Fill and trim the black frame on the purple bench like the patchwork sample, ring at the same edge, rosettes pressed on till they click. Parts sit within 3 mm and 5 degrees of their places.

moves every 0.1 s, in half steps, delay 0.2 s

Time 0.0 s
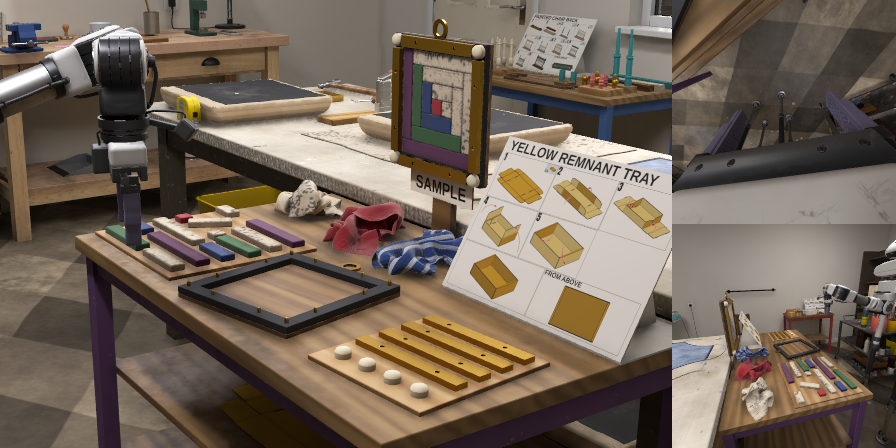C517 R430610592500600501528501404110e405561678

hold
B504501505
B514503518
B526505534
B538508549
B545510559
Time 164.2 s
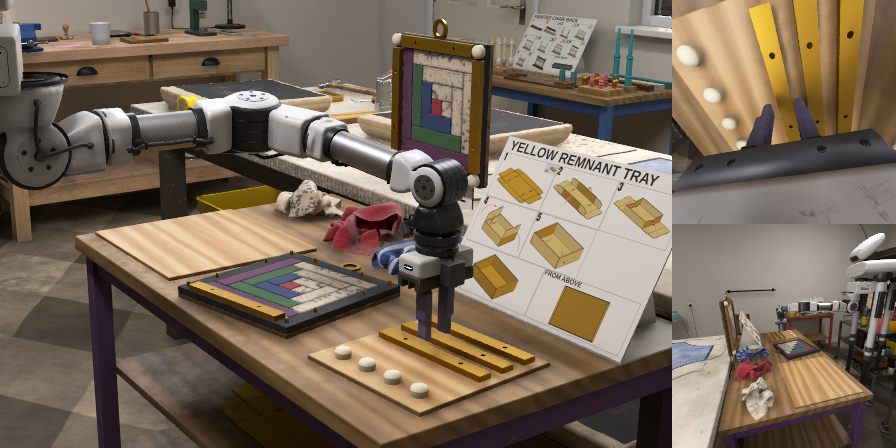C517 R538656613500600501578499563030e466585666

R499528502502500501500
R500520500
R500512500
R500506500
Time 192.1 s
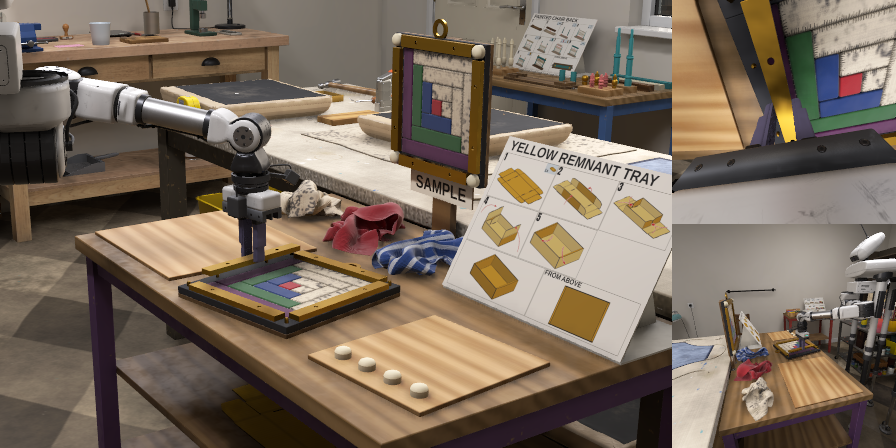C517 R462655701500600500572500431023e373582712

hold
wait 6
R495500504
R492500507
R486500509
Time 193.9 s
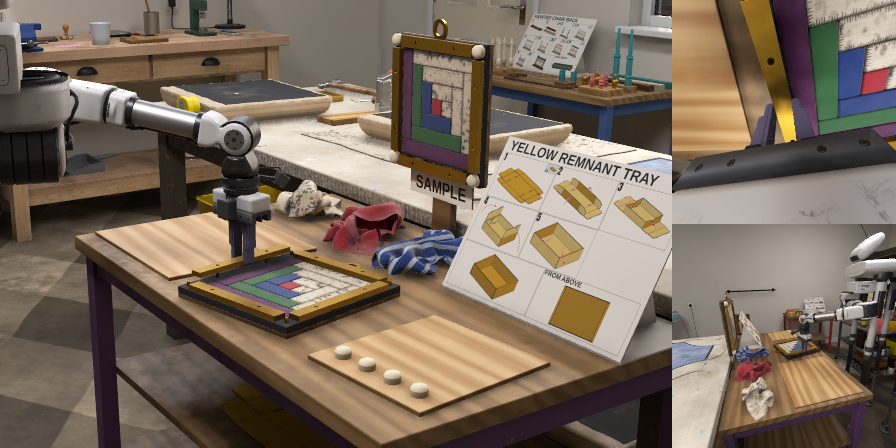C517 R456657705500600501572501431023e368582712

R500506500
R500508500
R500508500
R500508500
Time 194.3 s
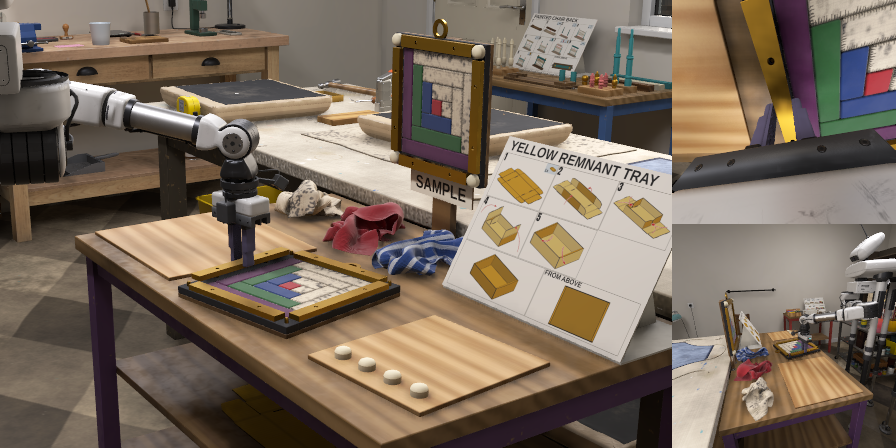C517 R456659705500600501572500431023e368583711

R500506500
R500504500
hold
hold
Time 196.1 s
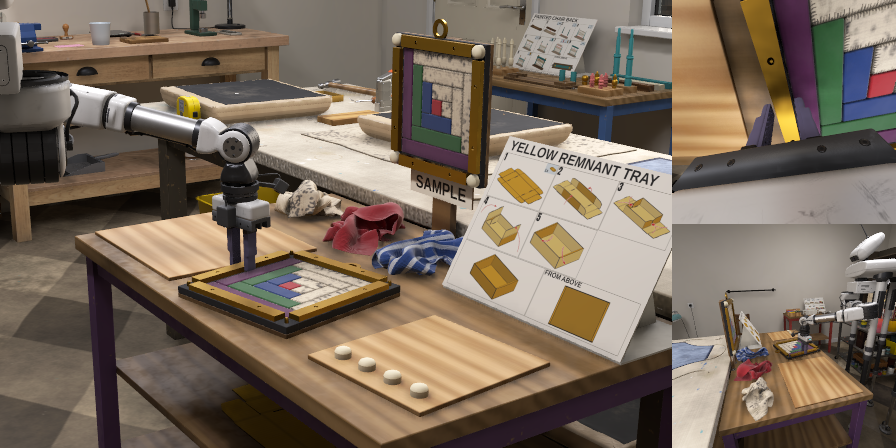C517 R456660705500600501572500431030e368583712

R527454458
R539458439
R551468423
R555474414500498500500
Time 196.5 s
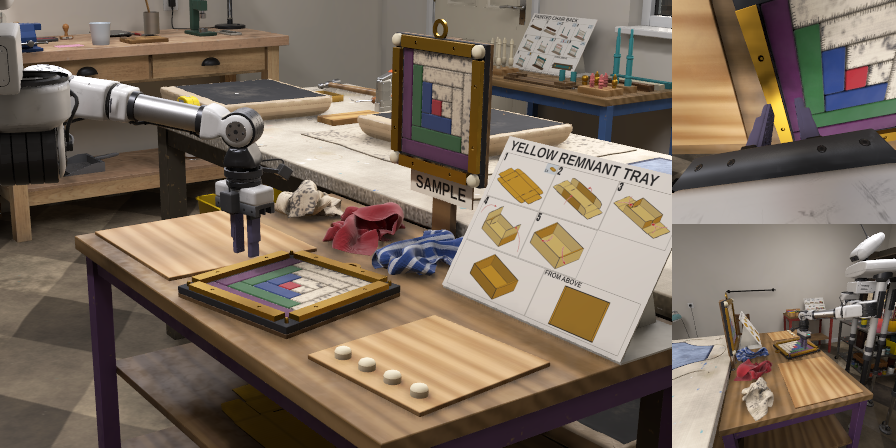C517 R458653701500600501573500431030e371580712

R558480409
R558486409499498502500
R558492409497498501500
R558494409498498499500
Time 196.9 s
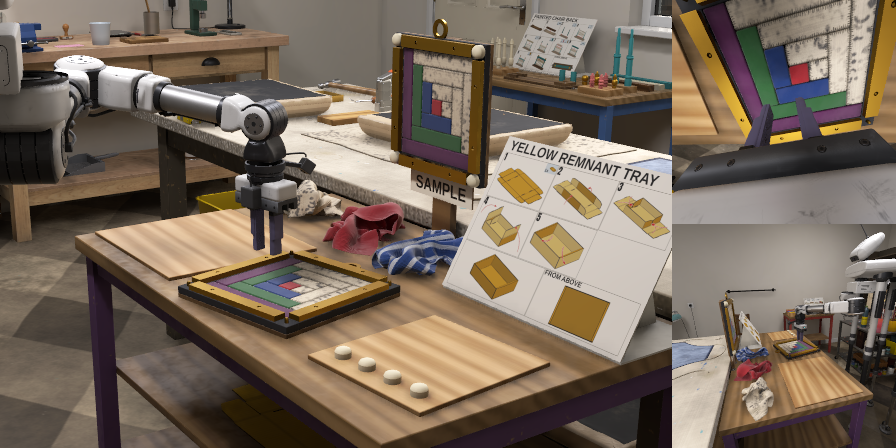C517 R471646682500600501573501432033e387577713

R559498407498496499500
R559500407
R559504407
R558506409500498500500
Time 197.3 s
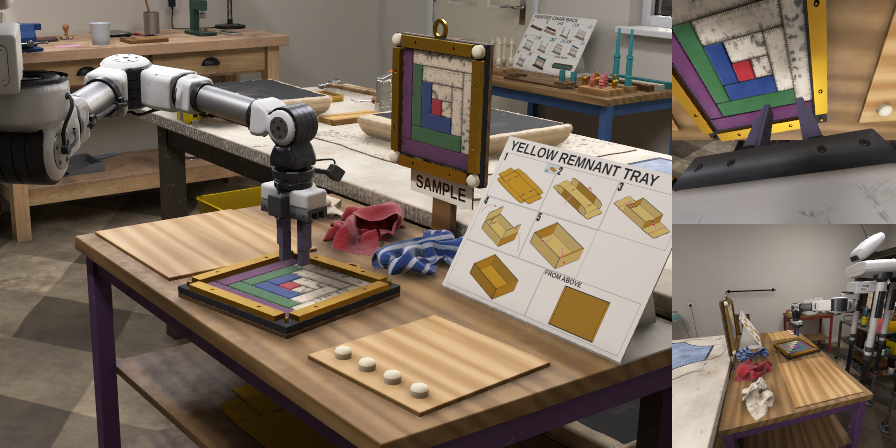C517 R484644662500600501575500433033e409576710

R558510409
R557512410498498499500
R553516415498498499500
R548518424
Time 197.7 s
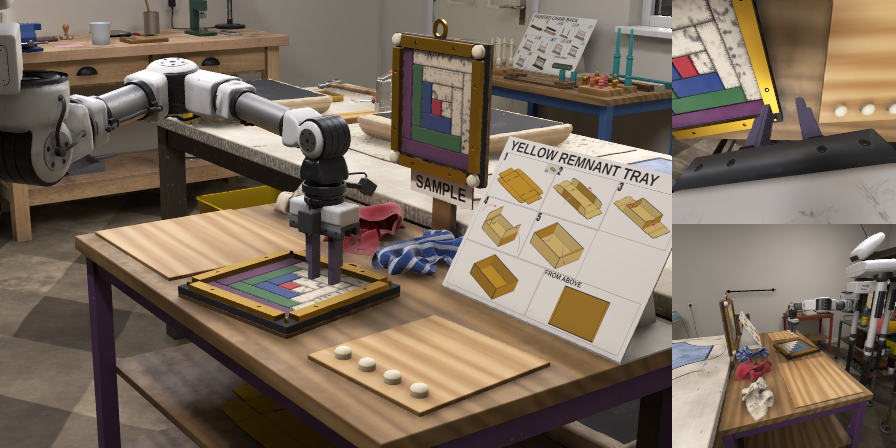C517 R497646642500600501576501434033e431577701

R539520439
R529520454
R519516469
R512512482
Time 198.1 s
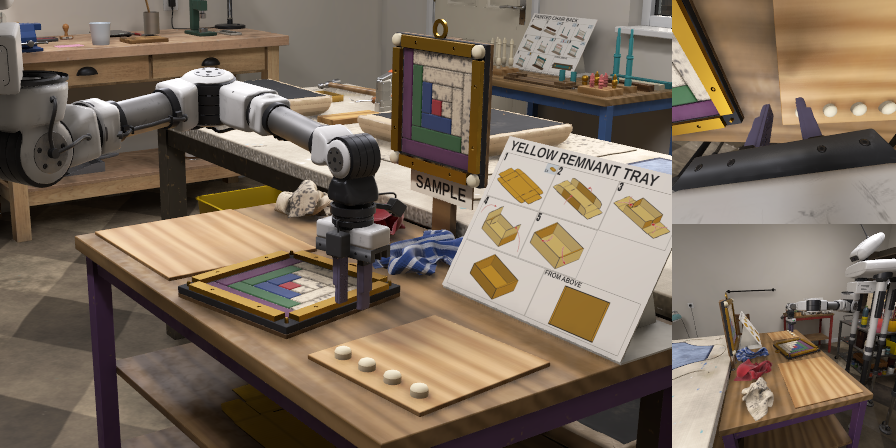C517 R508650625500600500576500435033e447579690

hold
hold
hold
R500500500
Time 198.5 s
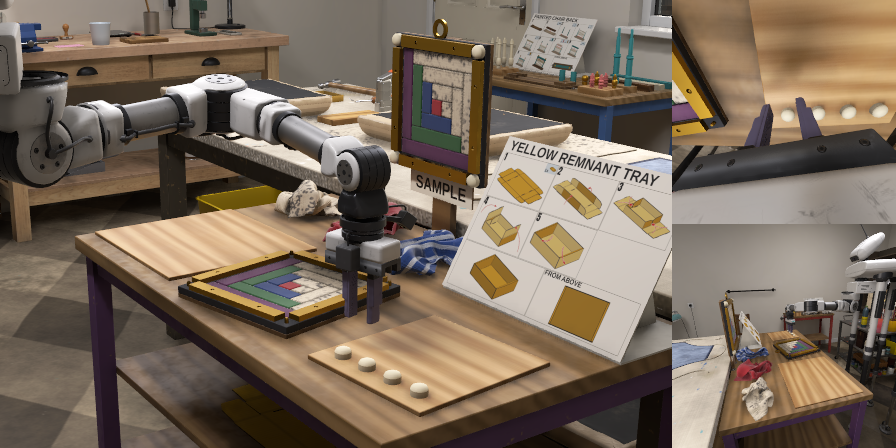C517 R511652620500600500576500435033e451581687

hold
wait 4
R496502495
R491504491
R483508482
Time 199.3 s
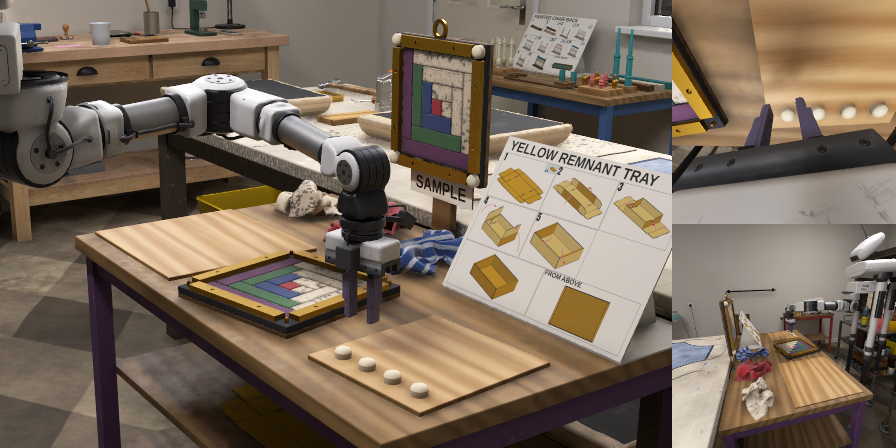C517 R511652620500600500576500435033e451581687

R476512473502502501500
R472522471503504499500
R473532474503504499500
R484534483e508522498
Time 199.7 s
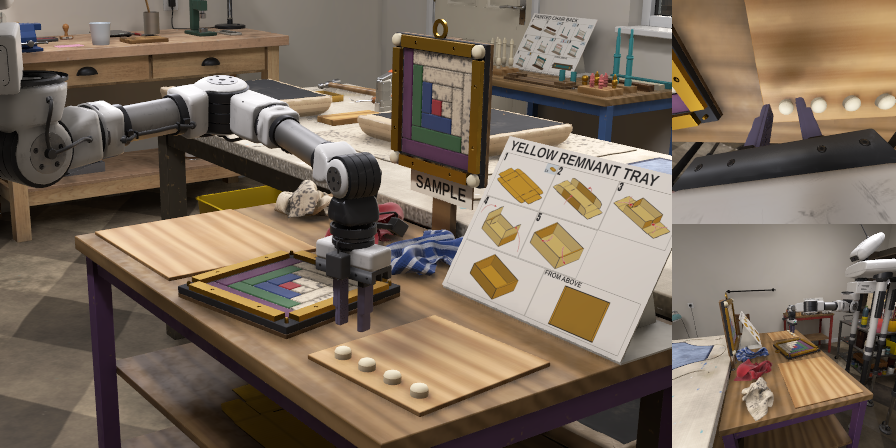C517 R507654617500600500576500435033e452582686

R495530493
R498522499
R500514500
R502506501
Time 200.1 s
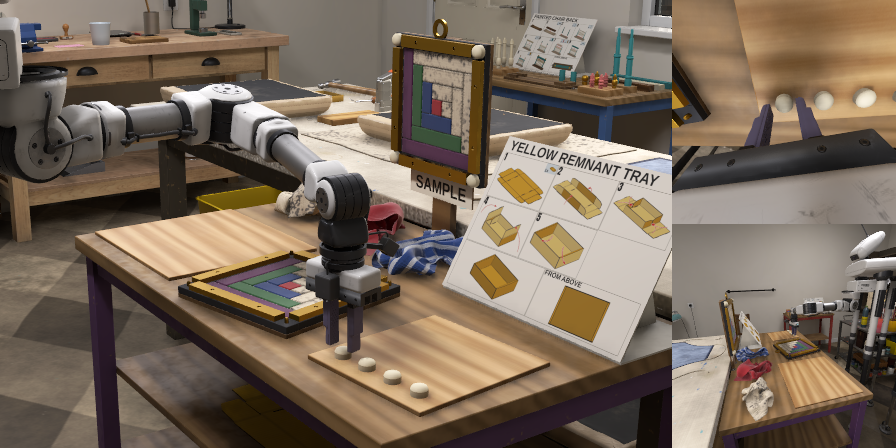C517 R504661613500600502574501433033e453585685

R500502500
hold
R500500500500500500467
hold
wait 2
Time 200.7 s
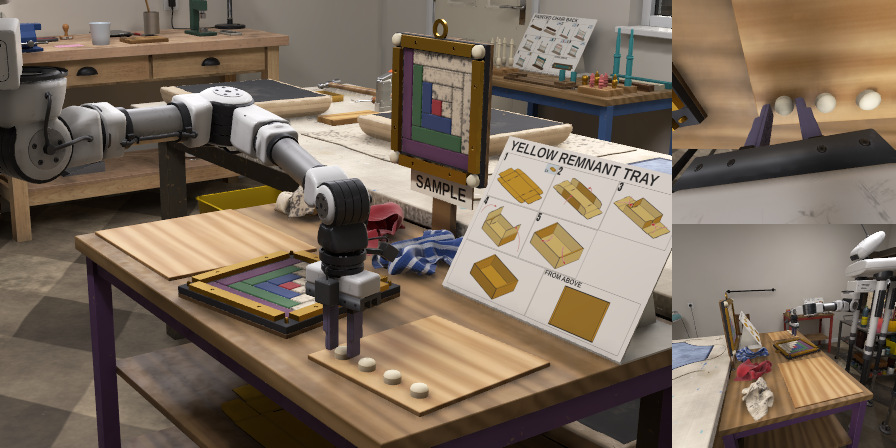C517 R504663613500600502574501433033e453586685

hold
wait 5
R500492500
R499482502e500500504
R497470505
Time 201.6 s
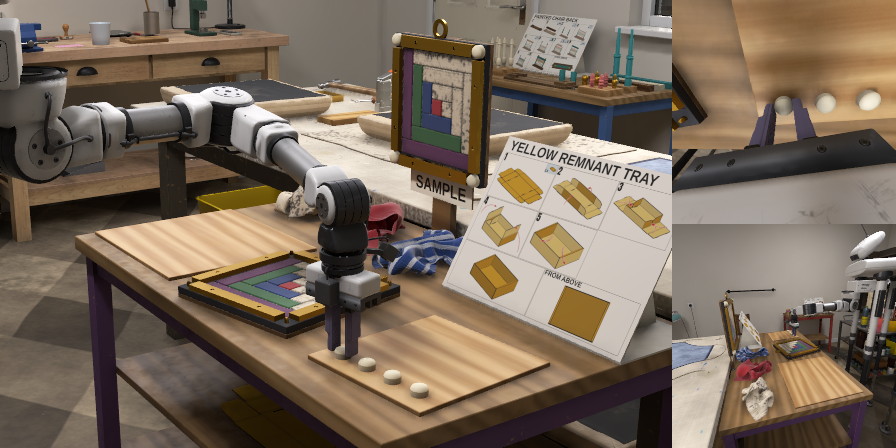C517 R504663613500600502575501433025e453586685

R493460512
R483458536
R471466559499502502500
R461478577497504501500
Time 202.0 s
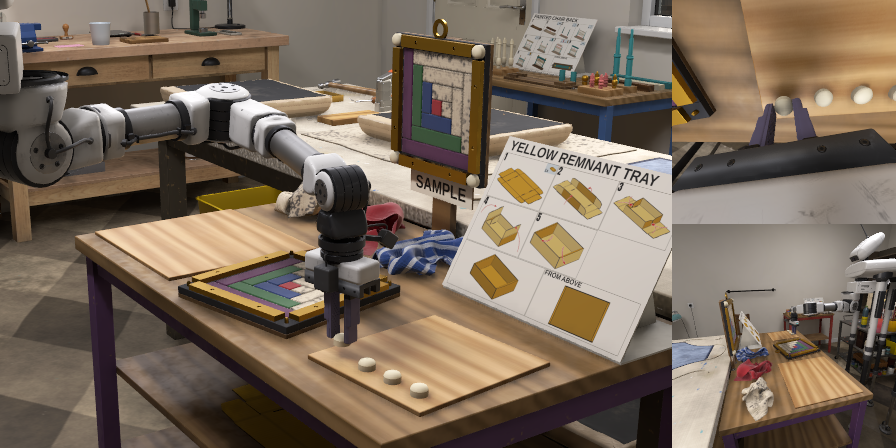C517 R503658614501600502575501433025e452584686

R458490586
R459500585500502500500
R462508575
R470514561499502502500
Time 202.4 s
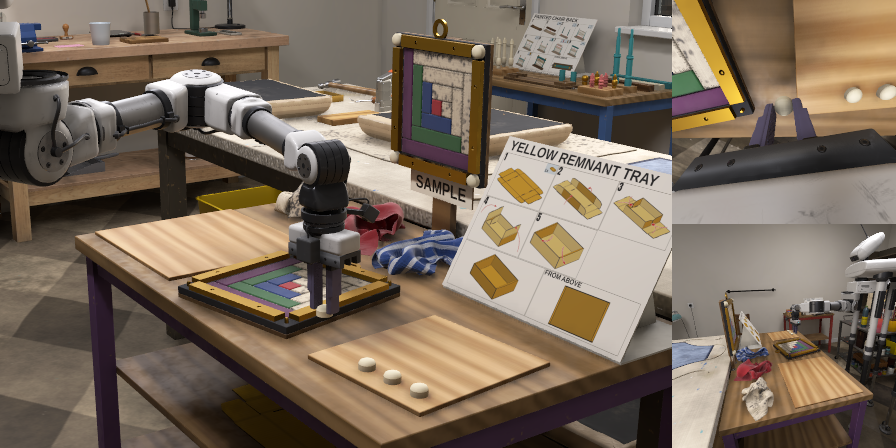C517 R495651630500600500573500432025e437580698

R477516547
R485514528
R491512516
hold
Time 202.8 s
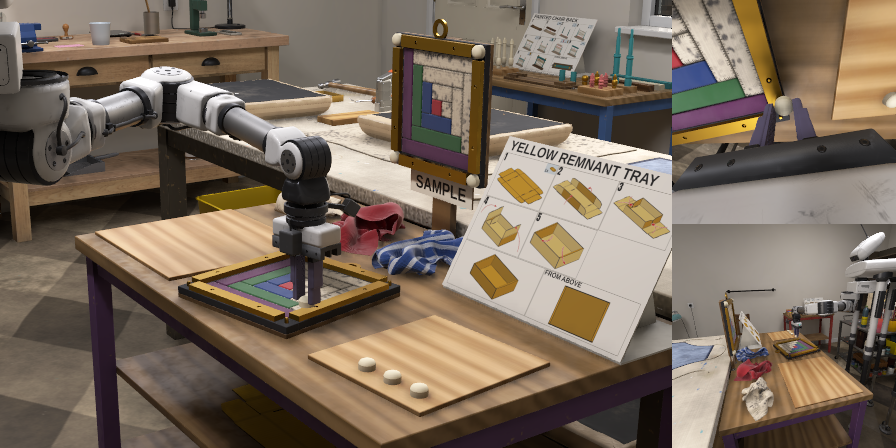C517 R489653642500600500572500431025e424581705

hold
R500500500
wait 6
R497500496
R493500492
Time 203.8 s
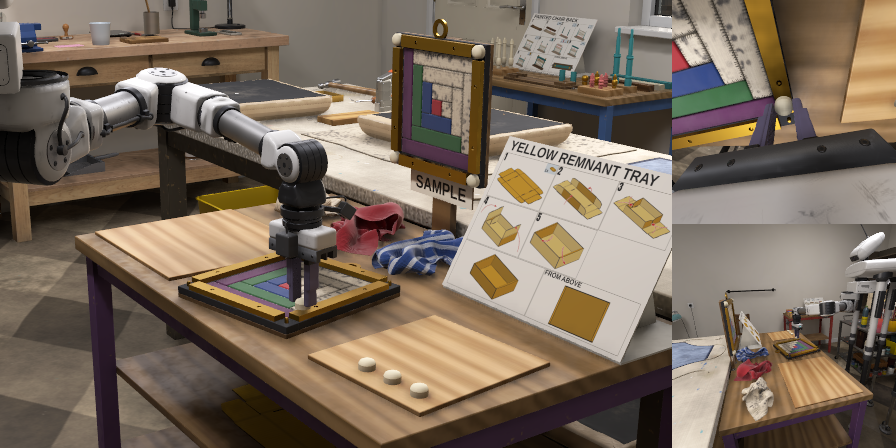C517 R487655646500600500572500431025e422581706

R490500490
R489500487
R487502486
R487502486
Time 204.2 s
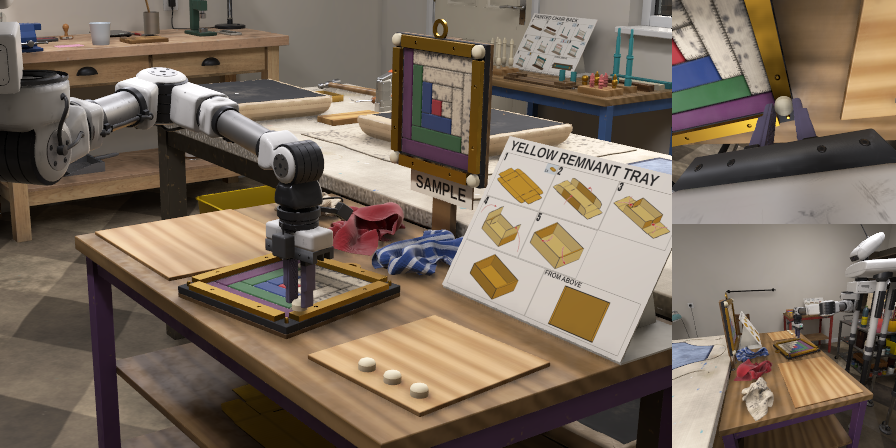C517 R486655644500600500572500431025e422581706

R489500487
R489500487
R488502489503500499500
R490504490
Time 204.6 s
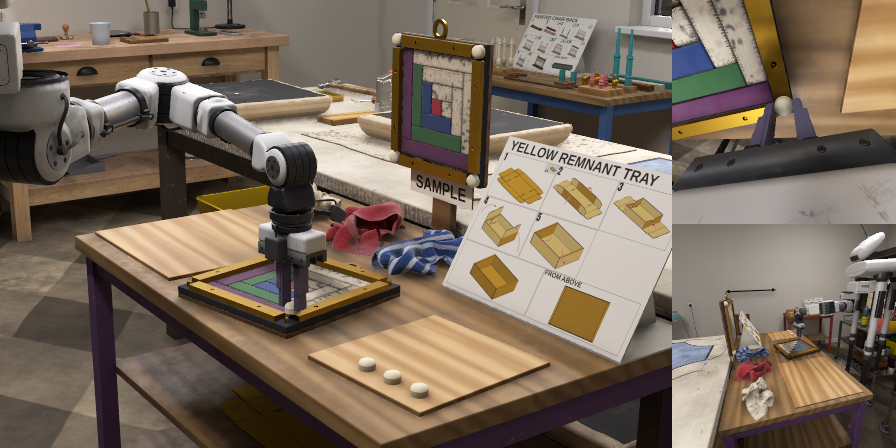C517 R483656641500600500572500431025e423581706

R495506493
R497508496
R498506499
R498506499
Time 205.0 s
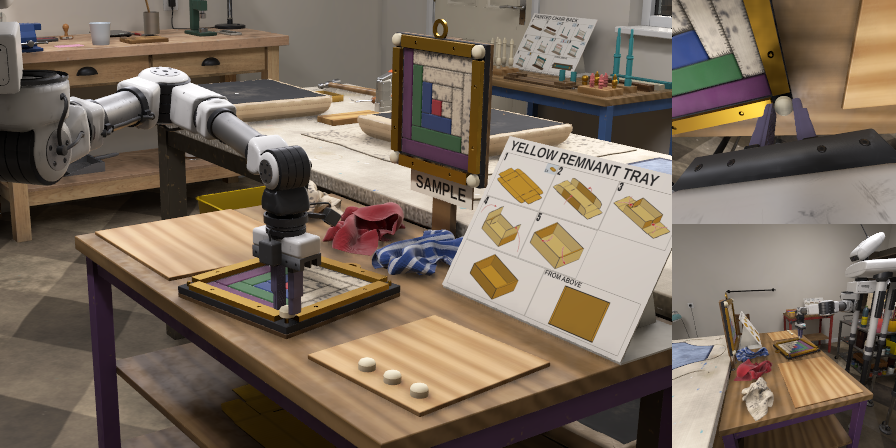C517 R481657639500600501572501431025e423581706

R500506500
R500506500
R500506500
R500506500
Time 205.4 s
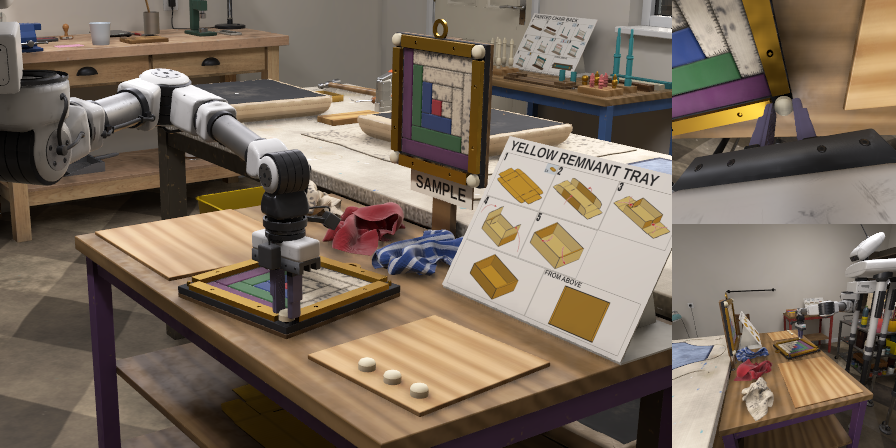C517 R481658639500600501572501431025e424582706

hold
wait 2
R500502500500500500510
R500502500500500500508
hold
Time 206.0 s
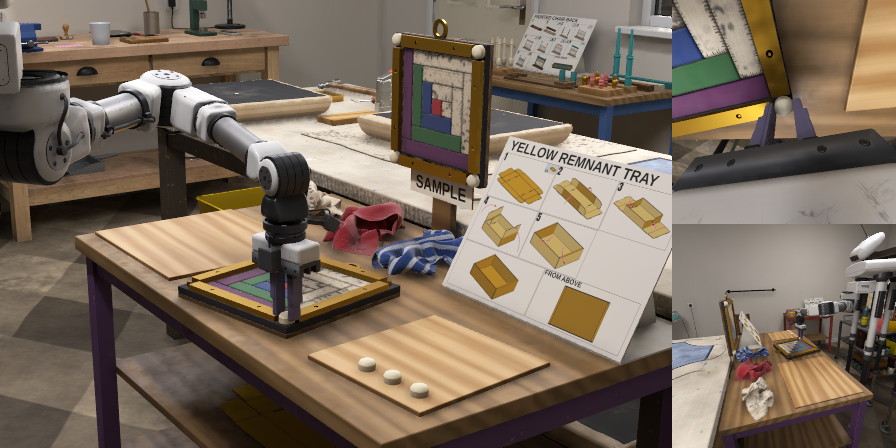C517 R481659639500600501572501431025e424582706

hold
hold
hold
hold
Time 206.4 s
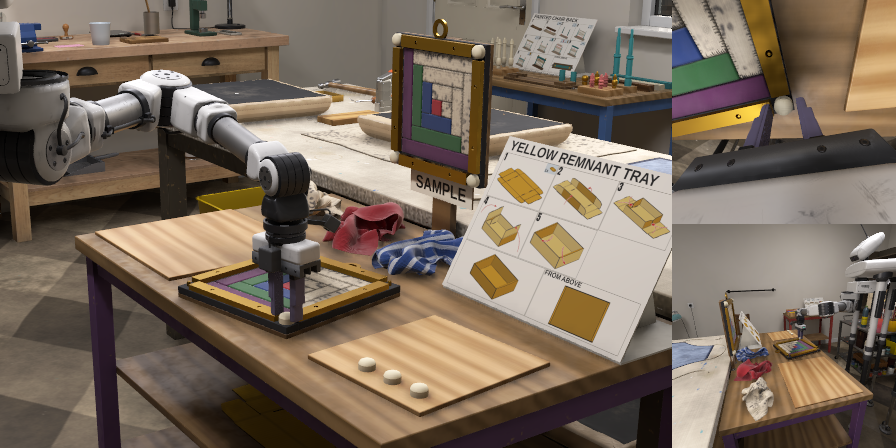C517 R481659639500600501572501431034e424582706

hold
R500494500
R500486500500500500481
R500484500
R500488500
hold
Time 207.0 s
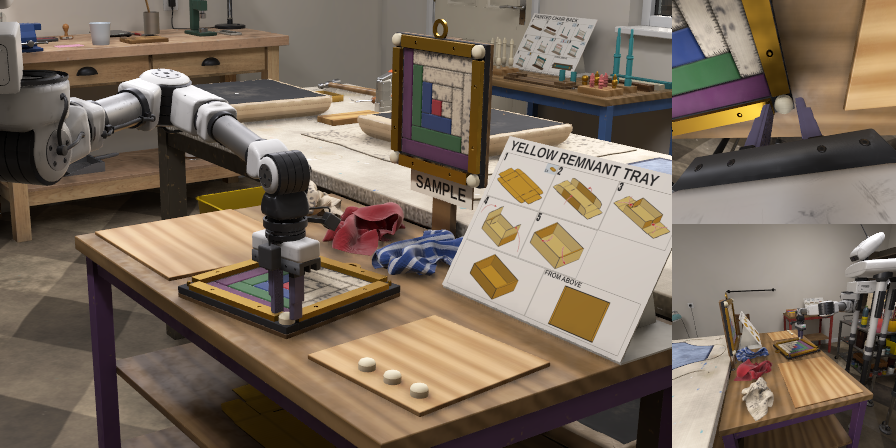C517 R481658639500600501572501431033e424581706

hold
R500500500500500500486
hold
hold
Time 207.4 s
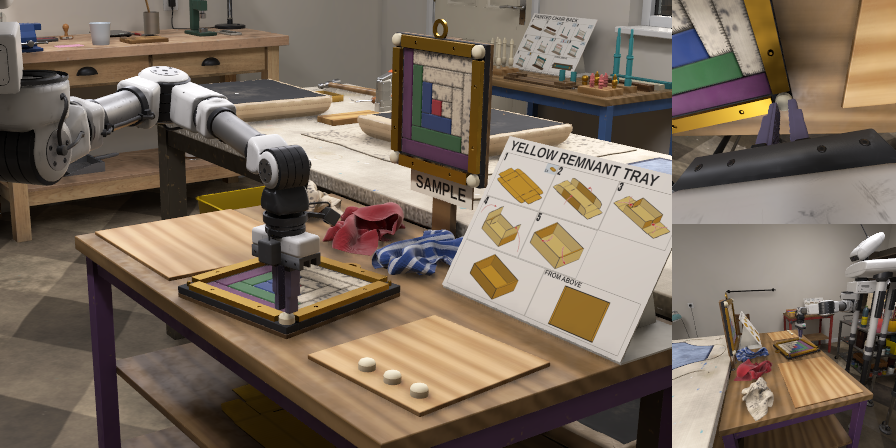C517 R481656639500600501572501431014e423581706

hold
hold
R500504500
R500508500
R500512500
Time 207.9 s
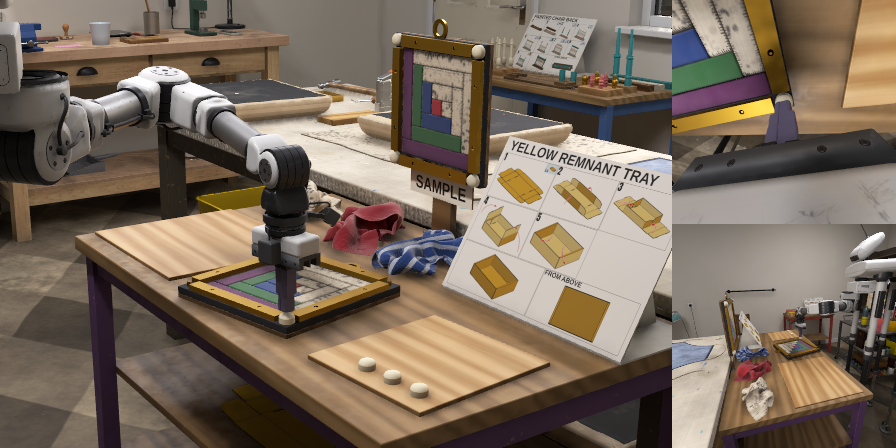C517 R481656639500600501572501431000e423581706

R500512500
R500514500e499516502
R502518501
R502522501
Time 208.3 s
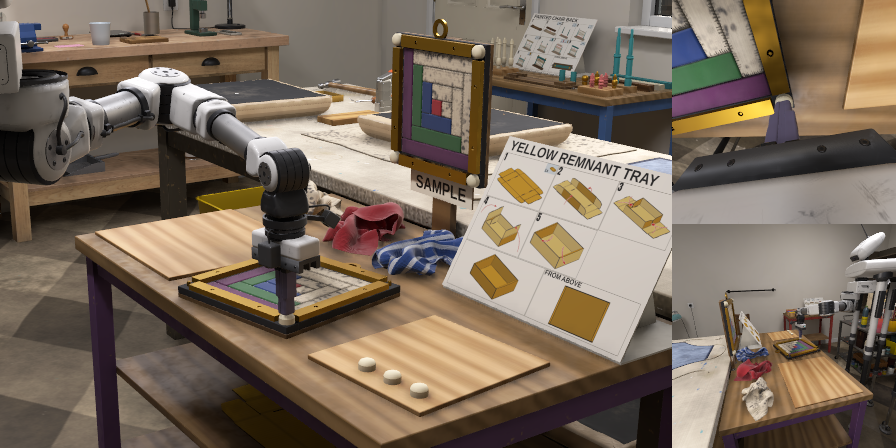C517 R481658639500600501572501431000e424581706

R502526501
R502532501
R502536501
hold
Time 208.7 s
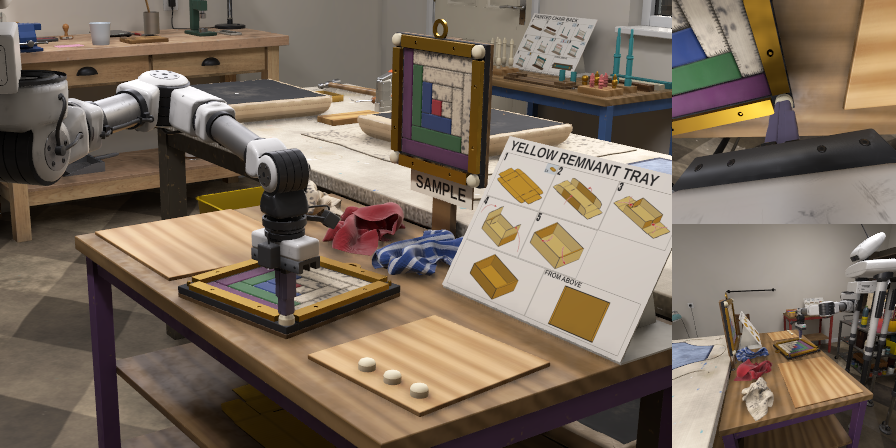C517 R481658639500600501572501431000e424583706

hold
R502528501
R502520501
R502510501
R502502501
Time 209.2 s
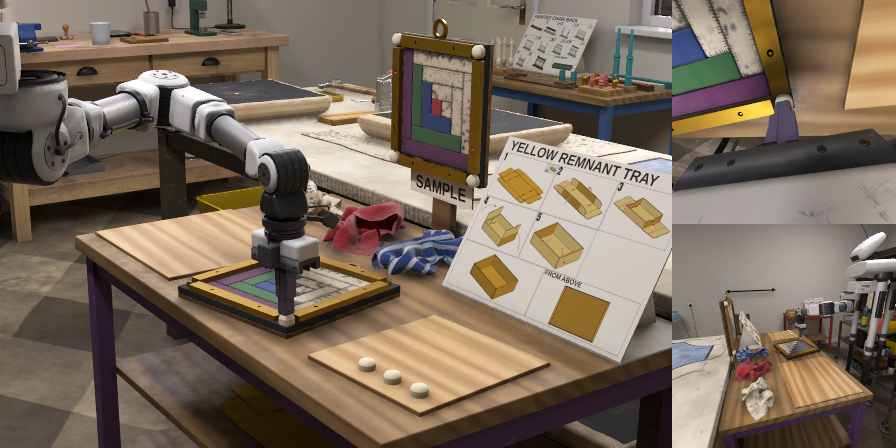C517 R481658639501600501572501431000e424583706

R502494501
R502484501
R507472495
R517464486500500500532
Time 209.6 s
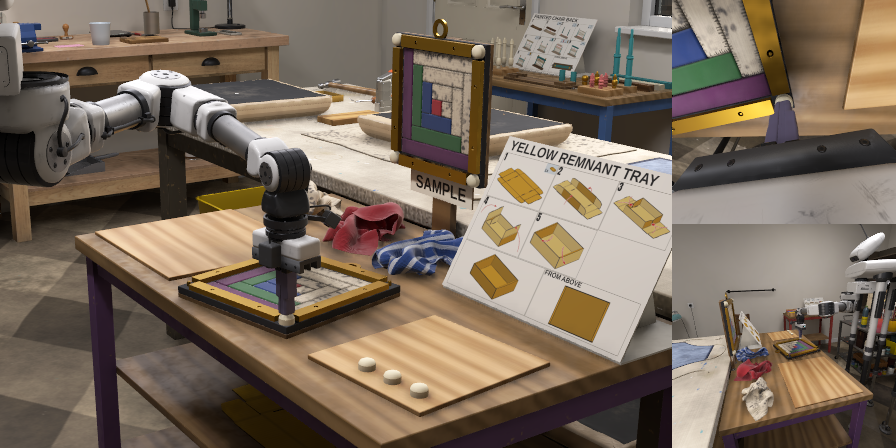C517 R481657639500600501572501431000e423582706

R535464473
R553470460
R570480447
R578490440498498499500
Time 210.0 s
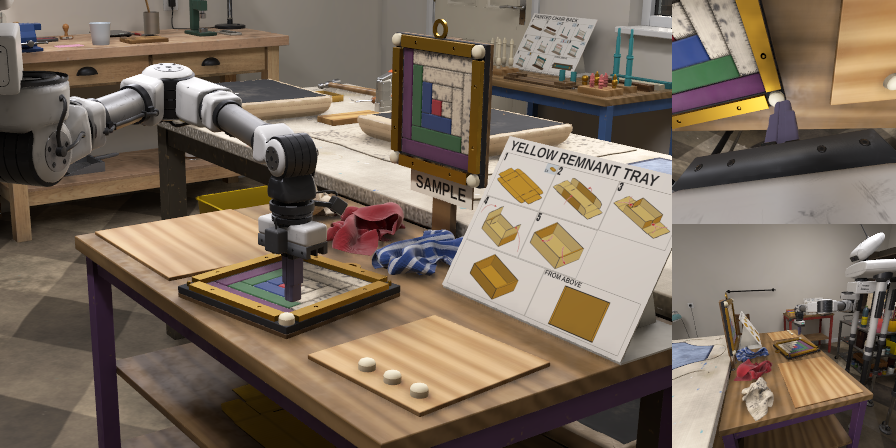C517 R483651637500600501572501431000e428579703

R579498438
R579504438
R574510442500500500500
R566516449
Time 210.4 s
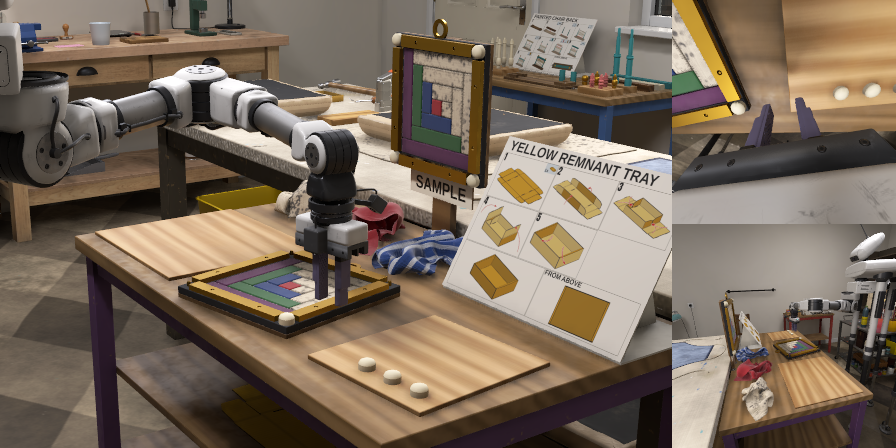C517 R501647624500600500573500432032e444579692

R551520459
R538520471
R526516482
R514512491
